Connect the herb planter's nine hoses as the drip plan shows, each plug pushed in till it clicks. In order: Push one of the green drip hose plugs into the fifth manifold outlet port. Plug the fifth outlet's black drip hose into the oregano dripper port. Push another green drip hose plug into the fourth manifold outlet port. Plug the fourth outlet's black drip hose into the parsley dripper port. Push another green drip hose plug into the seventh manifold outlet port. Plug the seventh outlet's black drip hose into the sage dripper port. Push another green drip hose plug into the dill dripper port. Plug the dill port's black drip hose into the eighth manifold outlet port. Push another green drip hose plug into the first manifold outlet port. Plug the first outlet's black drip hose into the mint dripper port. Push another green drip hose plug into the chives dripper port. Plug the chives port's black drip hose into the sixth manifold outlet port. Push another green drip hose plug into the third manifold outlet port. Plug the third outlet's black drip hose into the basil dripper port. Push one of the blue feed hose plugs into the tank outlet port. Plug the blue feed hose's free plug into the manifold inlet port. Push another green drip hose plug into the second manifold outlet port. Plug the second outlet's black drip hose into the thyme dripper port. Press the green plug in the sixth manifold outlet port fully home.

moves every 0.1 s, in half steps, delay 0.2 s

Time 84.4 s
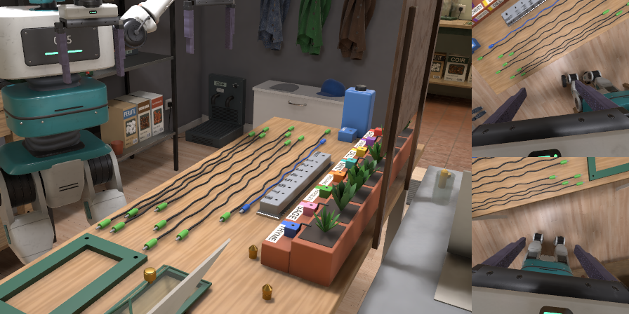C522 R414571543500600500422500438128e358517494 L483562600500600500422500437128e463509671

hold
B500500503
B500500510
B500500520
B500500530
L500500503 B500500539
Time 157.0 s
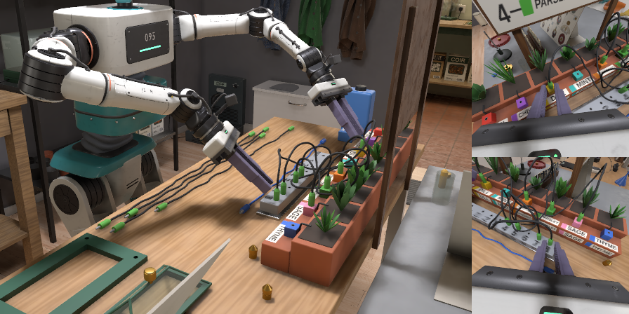C522 R520618497572568487483500402020e409550466 L587609563548567444424501435021e522546668

R463430509495494509500e470454502 L472440529512506501500e486468524
R474422507493490515500 L481438521517510501500e491464505
R482420506491488524500 L486438512524512501500
R488414506489486527500 L489438507529516502500
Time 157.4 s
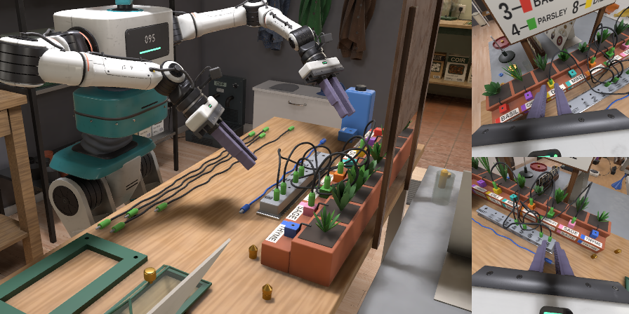C522 R511603499569571488486497401020e402541467 L581595570546571446422504438021e518538674

R491412505488484529500 L489438507530518504500
R489418507486482530500 L487442510532518502500
R484430508488482531500 L484450518532518502500
R474452507489484530500e525456523 L480468535532516502500
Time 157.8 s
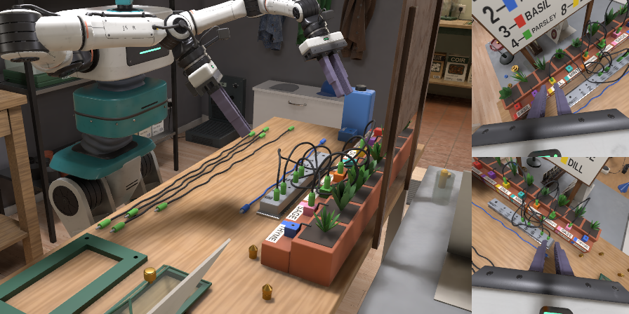C522 R508584500556582488499486401020e407529471 L578581572539582457414514450021e518530666

R465474506488484529500e518464519 L475486551532516502500
R455496505486484527500e514478514 L468502566532518502500
R449510506488484529500e511484511 L466512575532518502500
R448516505488484529500 L465518580533516503500
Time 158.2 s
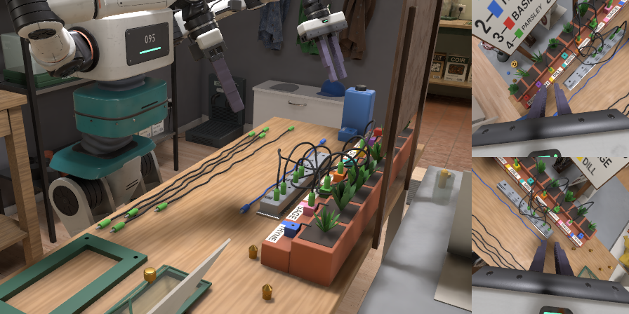C522 R502576501540591486514480403020e410522474 L574575579533590471409522465021e517525664

R448516505488484529500 L464518581533516503500e487488526
R448518505486484530500 L463516580532518502500e486486527
R448516505486484530500 L463516580532518502500
R448514505488484529500 L465516580533516503500
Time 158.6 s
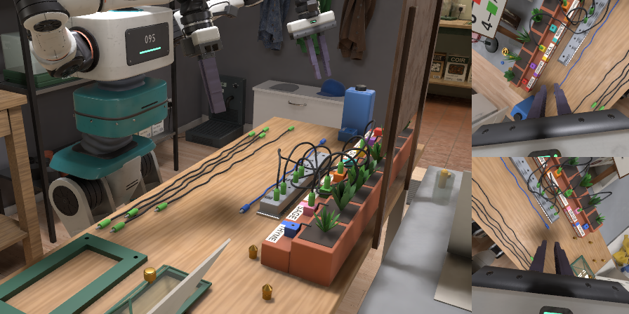C522 R491578502522596481531475408020e412520476 L566578596529595490405527483021e514523670

R448516505488484529500 L465516580533516503500
R449522503489484530500 L466520575532518502500
R453530504489484530500 L470530568532518502500
R463546504488484529500 L475548554533516503500e502502501
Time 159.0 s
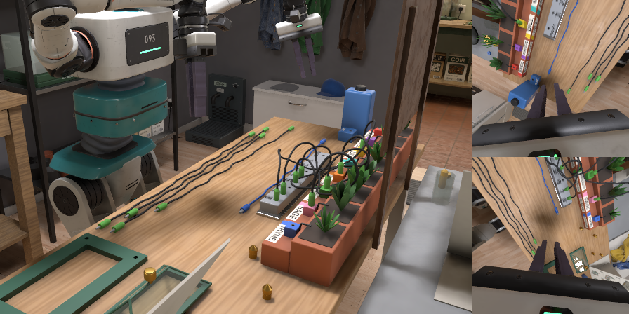C522 R479582503504596473547474416020e415518478 L558582614527596509404527503021e511522677

R475562503488484529500 L481564541533516503500e508504486
R480578502488484529500 L485578529532518502500
R485588503488484529500e568526523 L488586521532518502500
R486590504488484529500e572530528 L489590517532516502500
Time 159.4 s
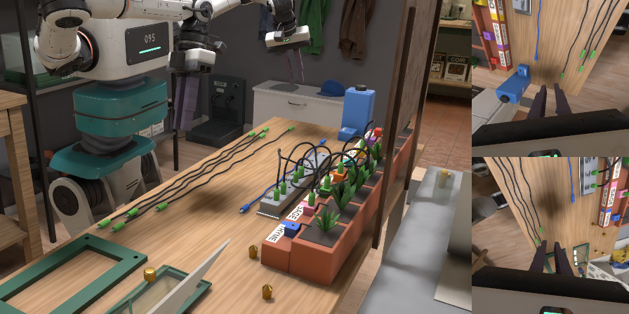C522 R471594504485591462564480426020e427521481 L551594627529591530405522524021e513525678

R489588504488484529500e572540528 L489588517532516502500
R489584504489482527500e569546532 L489584517530518504500
R488576503489482527500 L490578515529518502500
R489566504490486523500 L492566514526516503500
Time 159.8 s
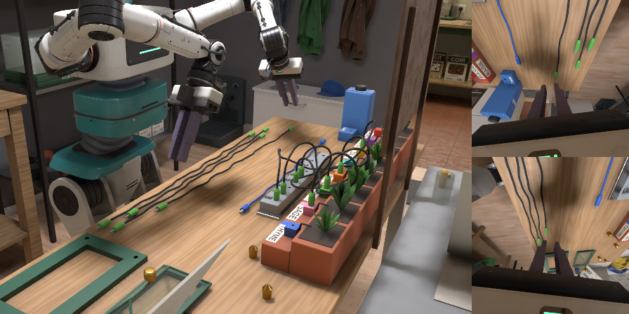C522 R468611505472583452575488435020e439527486 L549611630532583546409514539021e517529669

R492554504492488519500 L493552509522512502500
R494536501494490513500 L494536508514508501500
R497520500497494508500 L496520505510506500500
R499508502 L498508503
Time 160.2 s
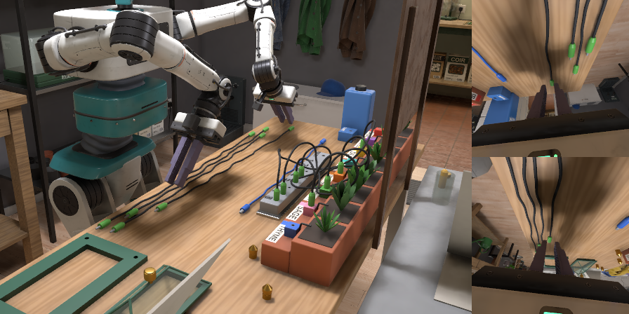C522 R465626505463573442583498445020e451537494 L547626633536573558414502551021e521536658

hold
L500500500
R500500500500500500500
hold
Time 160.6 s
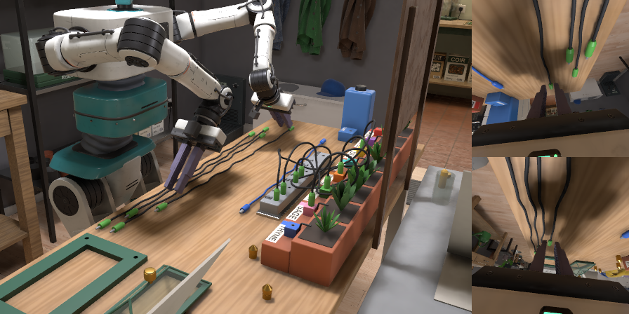C522 R465628505462571440585500447020e453540495 L547629634538571560415500553021e522538655

hold
R493506487500502500500 L509504512
R484510475 L516510525
R482514471500502500500 L519512530e500518538
R483514474 L518514529e501522531
R485516478 L516518525e500516526
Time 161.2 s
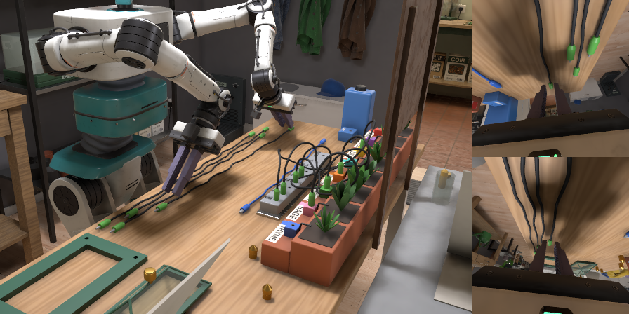C522 R463630502462571440584500446020e451540492 L549630638538571560415500553021e522540660

R486520479 L514520518e501518518
R491516485 L509516512e501522518
R495508493 L505510507e500518516
R497504498
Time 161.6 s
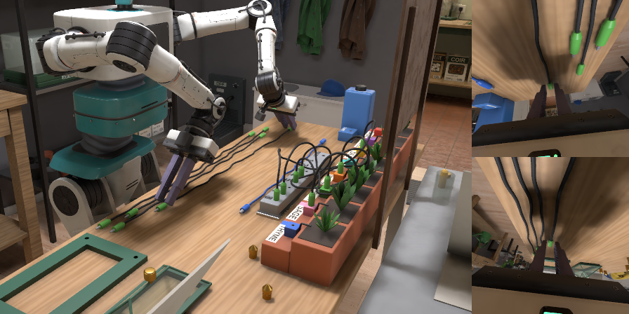C522 R460634497461571441584500446020e448542489 L552634643537571560415500553021e522544665

hold
hold
R500500500500500500480 L500500500500500500480
hold
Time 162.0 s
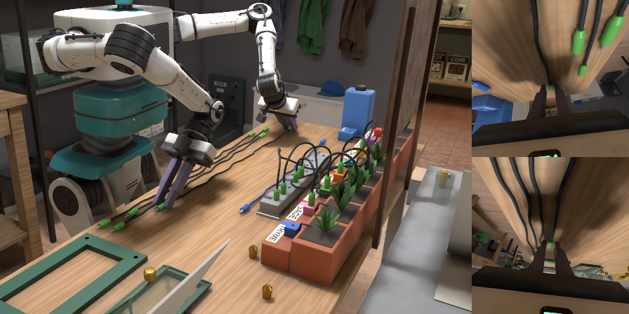C522 R459635496462571441584500446020e448542489 L553635643538571560415500553021e522546665

hold
hold
hold
hold
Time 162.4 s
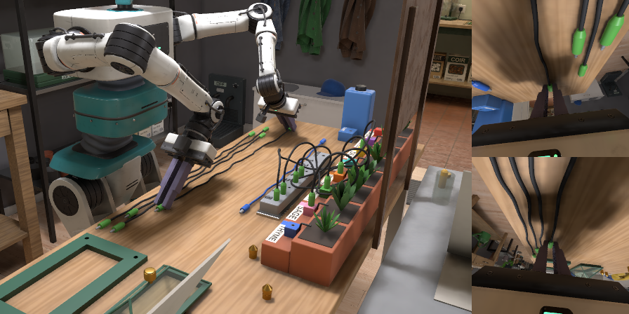C522 R459635496461571441584500446012e448542489 L553635643538571560415500553012e522546665

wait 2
R502490501501502498500 L498490499497500500500
R503478505504502495500 L498478496493498499500
R505460509506506489500 L496462492488492499500
R509444512507508485500e468454485 L495446491483488499500
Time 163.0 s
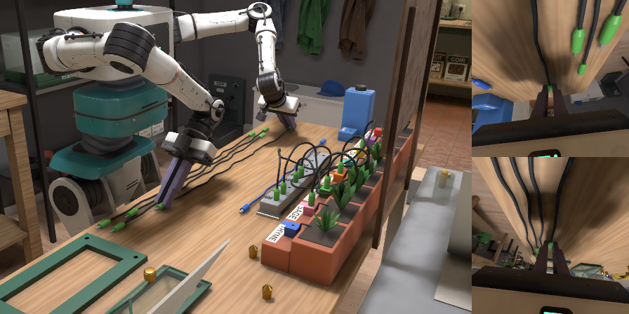C522 R460633497462571441584500445011e448541489 L553633643538572559415501553012e522545666

R514430514509510482500e460444486 L494430485478488498500
R521422519512512479500 L495422481476486499500
R534424519512512479500 L498424470474484500500
R549428518512512479500 L501428460474484500500
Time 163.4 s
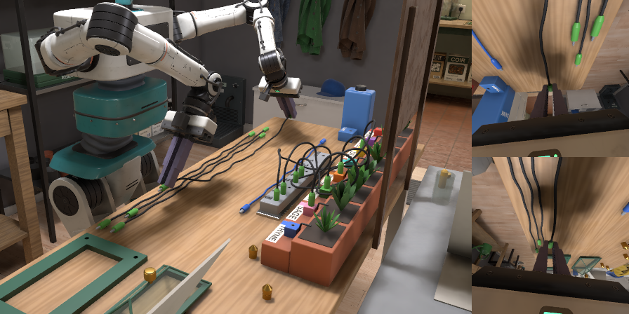C522 R462620500468580449580493440011e441532486 L551620640534579551411509545012e519539673

R566432519512514479500 L506432451476484499500
R579436519513514477500 L509436443474484497500e495472491
R586438520514512476500 L510436439471484498500e494470488
R588438521513512474500 L510436436471484498500
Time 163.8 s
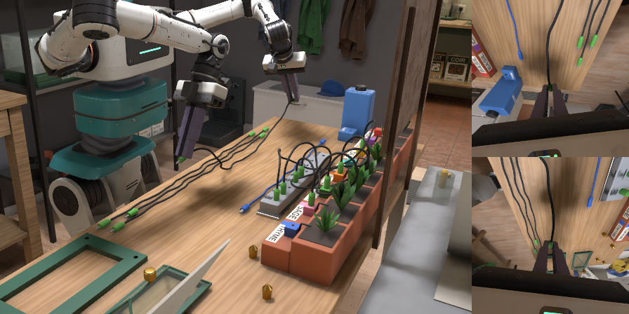C522 R474604504478589459571486431011e434524484 L552604631529588538407518531012e516534678

R588436521511512476500 L510436436471484498500
R588436521511512476500e513480523 L511438437473484499500
R590442522513512474500e516482525 L510442436473484499500
R591448526513512474500e520488526 L504446434471484498500
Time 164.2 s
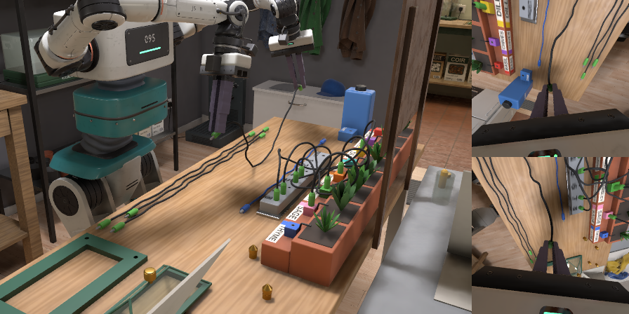C522 R496588509492596472560482422011e437519489 L555588615527594520404524513012e515527673

R594460533514512473500e525494527 L497460429470484496500
R596474540514514473500 L491474427468484498500
R598488547512514471500 L487488423468482498500
R602496552512514471500 L483494421468482498500
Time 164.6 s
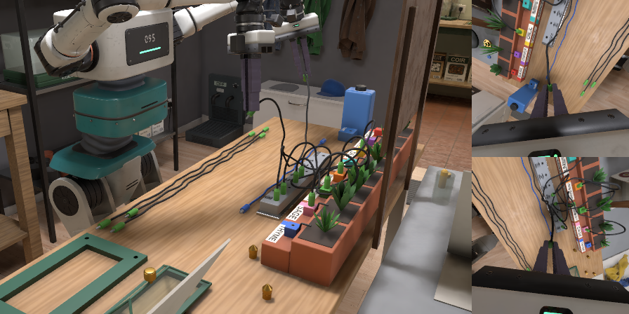C522 R514580516507598481550480415011e441518494 L555580602527596504404527497012e515525670

R603498553514514473500 L481498421468484498500e503498487
R603498553515514471500 L479498420468484498500
R603498553514514470500e535516540 L481496421468482498500
R602500552514514470500e534514544 L479496423468482498500
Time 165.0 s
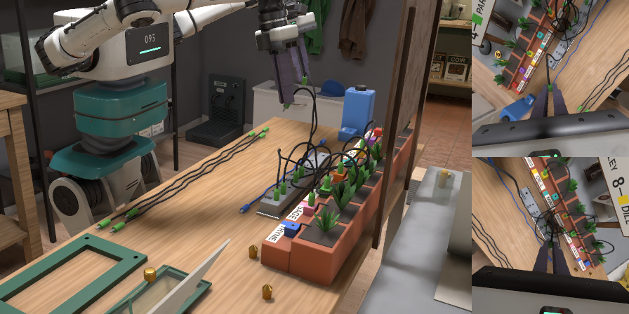C522 R536578527524597489536481409011e450521503 L551578584529595486406526478012e516525667

R595504547514514473500 L486504428468484498500
R586514537514512473500 L492516435470484499500
R572528521512512471500 L505536448470484499500
R558540507514514473500 L514556460471484498500
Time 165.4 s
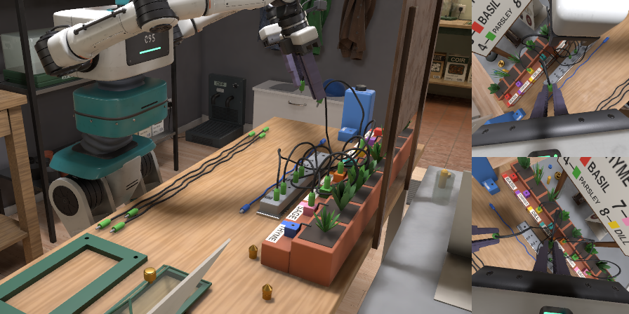C522 R557578538542591496522485404011e458525513 L548579568534589469411520460012e517526663

R545552495514514473500 L522572472471484498500e512542517
R538558487513512474500 L527580478471486498500e511548519
R532560485511510476500 L529582482471486498500e510556516
R530562488512510479500 L530582485474486497500
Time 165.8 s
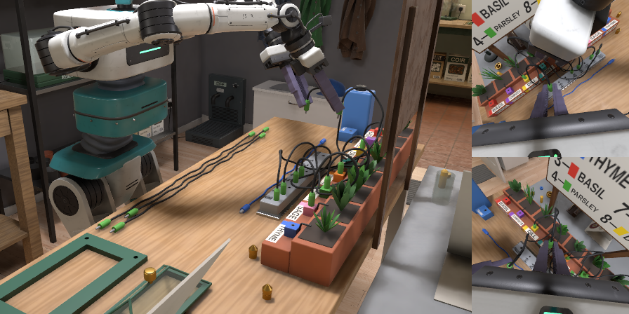C522 R569588539559581499510492401011e460531511 L551592560540580455417511445012e520533664

R527560491511510483500e503530490 L525576484480488500500
R523556493507506488500e506526499 L521570486486492499500
R519550495503502492500 L517558488491496498500
R515544497 L512546491
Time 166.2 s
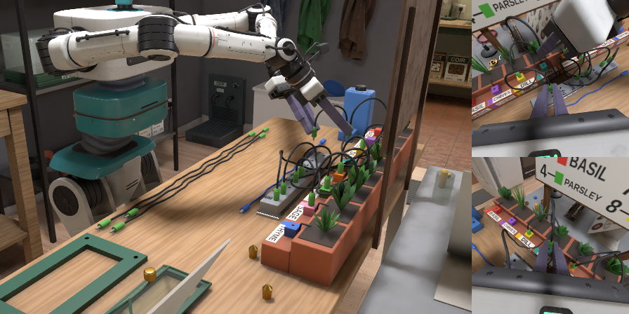C522 R576601536570572501502499400011e460539507 L557609556545571446423501436012e522545666

R510528500 L508530493
R504518501 L504518495
R501508498498502499500
L500502500
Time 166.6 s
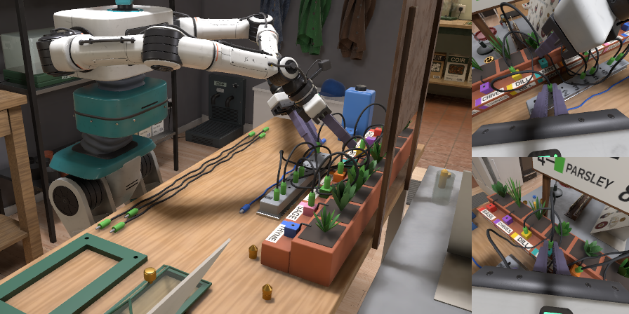C522 R579609536571570501501500400011e462545508 L559618554546569445423500436012e523553664

R500498500500500500500
hold
R500500500
hold
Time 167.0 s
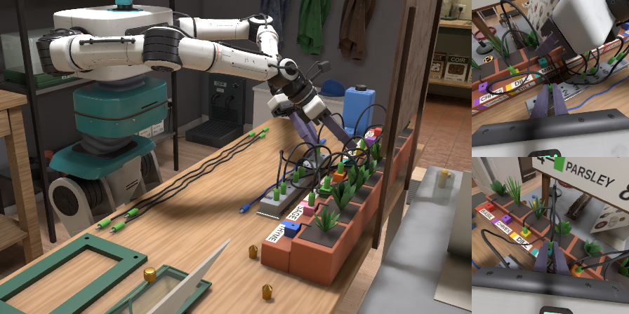C522 R579609536572570500501500400011e463545508 L559619554546569445423500436012e523553664

hold
R500510500 L502506501
R500518500 L502514501498498499500
R500520500501500498500 L502520501
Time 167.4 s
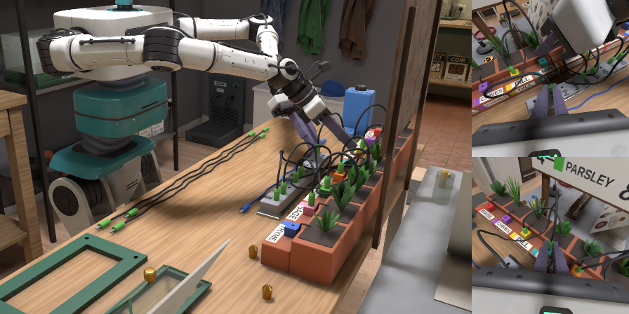C522 R579609536572570500500500400011e463545508 L559619554546569445423500436012e523553664

R500518500 L499520502
R500522500499500502500 L499522502502500501500
R500528500499500504500 L500526500503500502500
R500538500501500506500 L500536500505500504500e501506488
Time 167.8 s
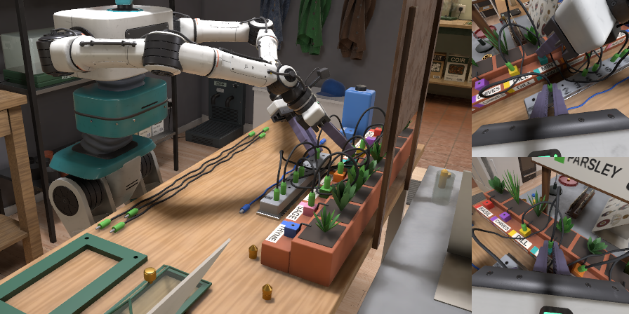C522 R579614536572569500501500400011e463548508 L560623554547569445424500435012e523556663

R499544502501500508500 L499544502505500507500e502502484
R497542500 L499542502e501504488
R497540500 L499538502507500508500e501512493
Le501508493
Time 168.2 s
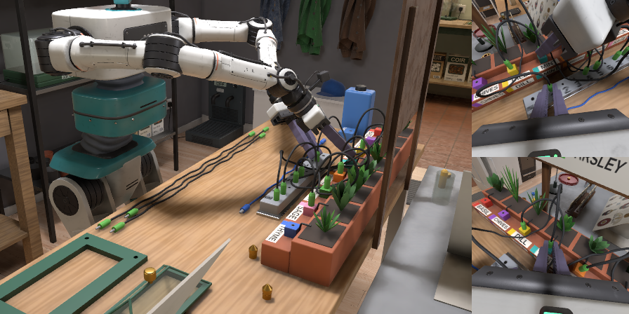C522 R579616536572570500500500400012e464549509 L560625554547569445424500435012e523556662

hold
hold
hold
R499518502499500504500 L499516502503500502500
R499506502500500500510 L500504500500500500510
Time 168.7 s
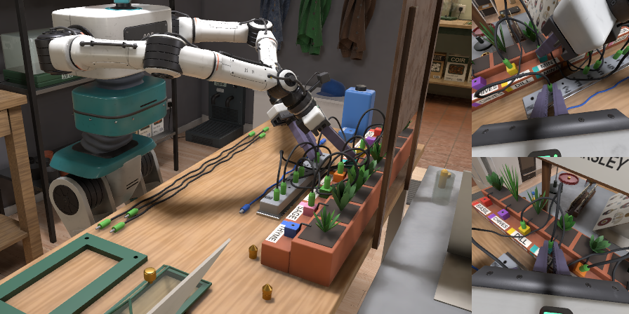C522 R579616536572570500500500400011e464550509 L560625554547569445424500435012e523557662

R500502500502500501509 L500502500500500500508
L501500498
hold
hold
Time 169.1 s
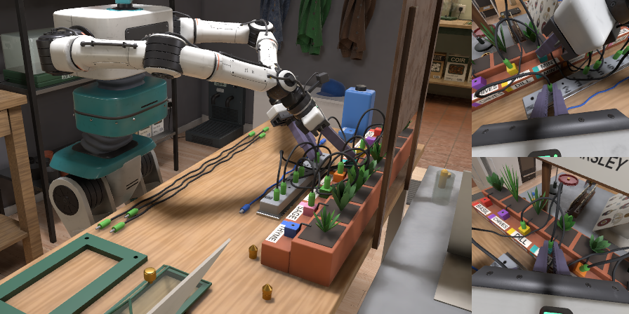C522 R579616536572569500500500400011e463549509 L560625554548568445424500435012e523558663

R500500500
R499498502 L499500502
R494494501 L496494505
R488484499 L491486511
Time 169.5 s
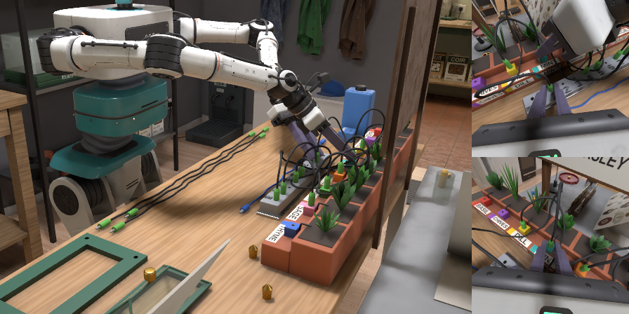C522 R579616536572570501500500400020e463549509 L560625554547569445424500435020e523558663

R476470499e485468480 L484470520
R463456499e475452473 L476456527e497470533
R453444501 L470444535
R449438500 L467436538502502501500
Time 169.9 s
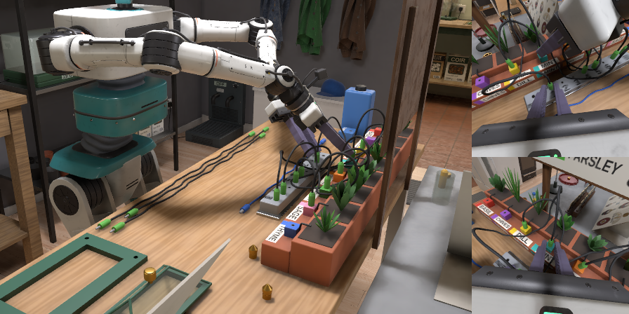C522 R576613536572570501500500400020e462545506 L558622556548569445424501435020e523556666

R453436501496498505500 L470430535506504502500
R462432500495494509500 L475424529509506502500
R473430502493492515500e483456502 L480414520516508502500
R480430502491490518500e495460516 L484408513522510502500
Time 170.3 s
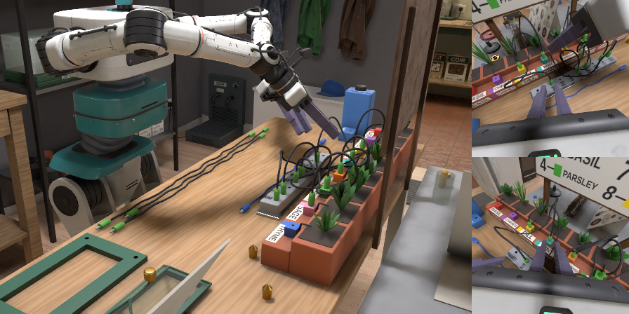C522 R566600536571570500501499400020e455534499 L551608564547570446423501436020e520548675

R483428502488490521500 L488402509524514501500
R482432501487488523500 L490406510526514503500e489436476
R468446495487486523500 L486422514528514504500e489442476
R451462484487486523500 L482444519528516504500
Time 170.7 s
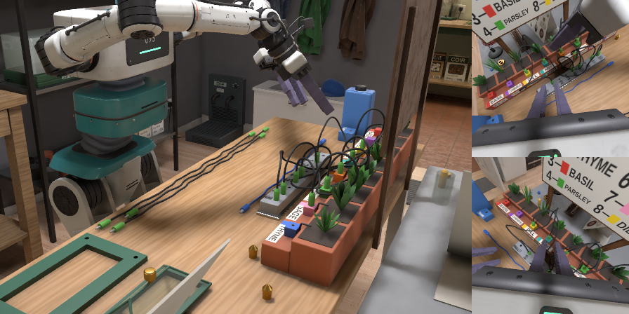C522 R560582536560580499509492401020e453524503 L547585568541579454418510444020e517531673

R431482468487488523500 L480472525527516501500
R414498460487488523500 L481494534527516501500
R403510455486486524500e459480465 L480506538529516502500
R400514452486486527500 L479512540529516502500
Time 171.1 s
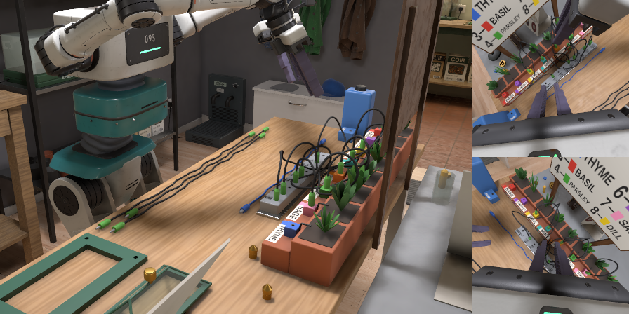C522 R547575532546589496522485404020e448520500 L543576573534588467411519458020e515525670

R399514451486488527500 L478514541529516502500
R397514452486488524500 L478514541529516502500
R396514451486486524500e454490469 L479514540530514501500
R397514450486486527500e455490473 L479512540530514501500
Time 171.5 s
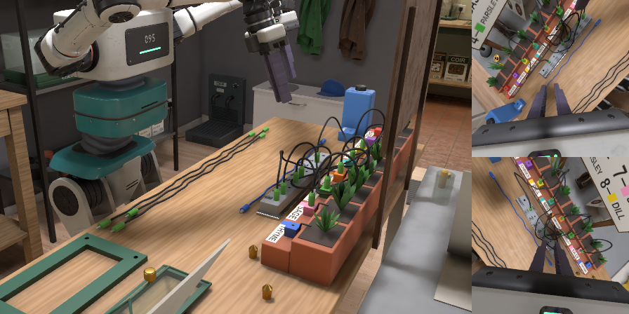C522 R526577521530595490535480409020e438517491 L538578582529594482407524474020e515523668

R397512450486488527500 L481512541530516504500
R397514450485488526500 L481512541530516504500
R397514450485486526500 L479512540529516502500
R397512450486486527500e453498478 L478510541529516502500e494488488
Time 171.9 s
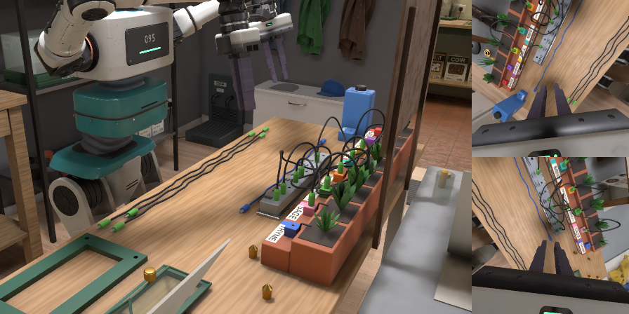C522 R506580512515597483547478414020e430516486 L534580590527596498404527489020e515521666

R397510450486488527500 L479510542529516502500e496486486
R399512451485488526500 L481510541529516502500
R403516452485488526500 L480514538529514502500
R409524454486488524500 L482522536529514502500e495488481
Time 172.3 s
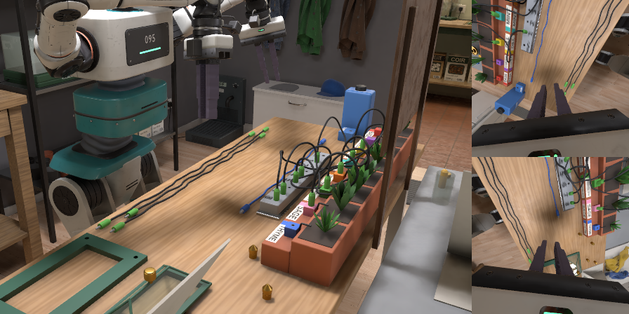C522 R483582501499596474560479422020e419516481 L529582599526595516404525507020e514519663

R421542461486488524500 L485540532528516504500e494486475
R434558468486488524500 L486556524526516503500e503500467
R450576476487488523500 L490574520524514501500e513518457
R459588481487488523500 L489588517524514501500e518532451
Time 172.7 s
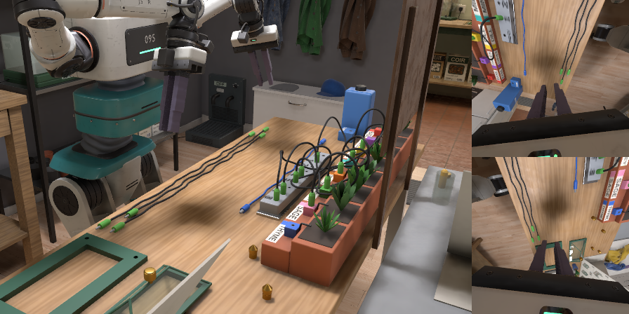C522 R464588491486592462570483431020e410519476 L525588607527591533405520523020e513517659

R463590486487488523500 L490592515524514501500e519540444
R463588486488488521500 L492590514524514501500e517544440
R466586486490488520500 L492584514523514503500e511546437
R470580486490490520500 L491578511523512503500
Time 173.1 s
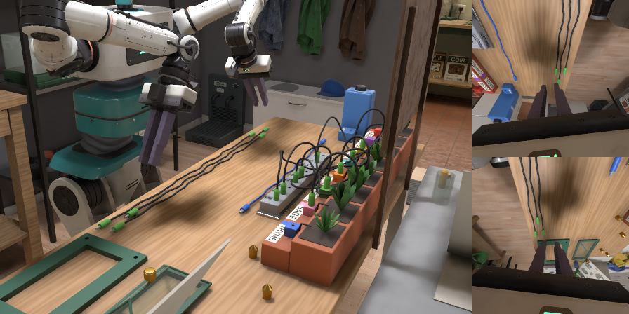C522 R454606486474584451579489440020e416525474 L523606611530583547408513537020e517523648

R473566489491490518500 L493566509520512500500
R478552493492490514500 L495554509517512501500
R484536495494494511500 L495536506512508501500
R491522498498498506500 L498522503506504502500
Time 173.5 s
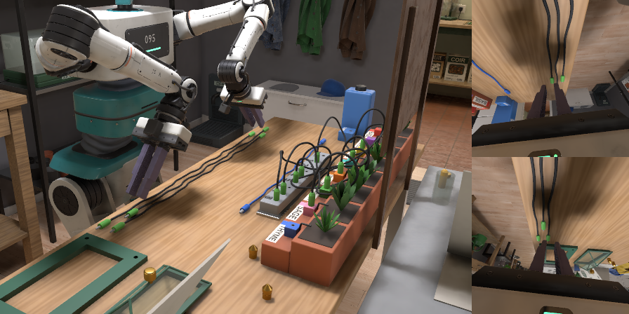C522 R447623483466574442585497447020e425534475 L521623613534574558412504547020e519534635

R498510499499498502500
L499502502500500500500
hold
hold
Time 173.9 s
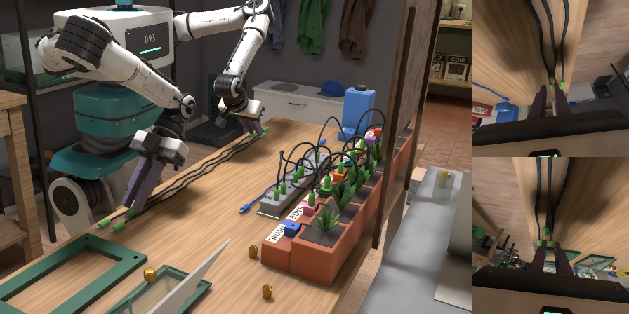C522 R445629482465571439587500450020e430537476 L521629614536571561414500551020e519538630

hold
R491504488 L510504513
R484510475e480498490 L517508526500498500500
R482514471 L519512530
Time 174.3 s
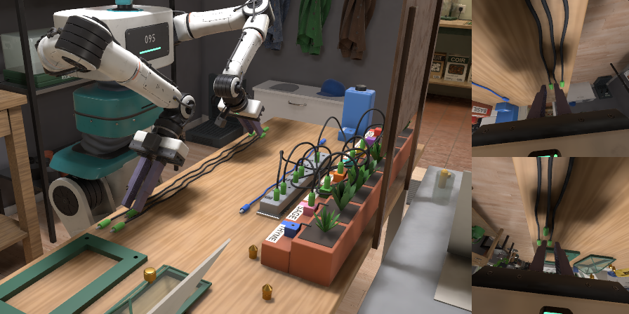C522 R444629481465571439587500450020e429537475 L521629615536571561414500551020e520538632

R483514474 L517514526
R488512480 L517514521
R494510488e485514490 L513514513
R497506495e486520492 L509510507
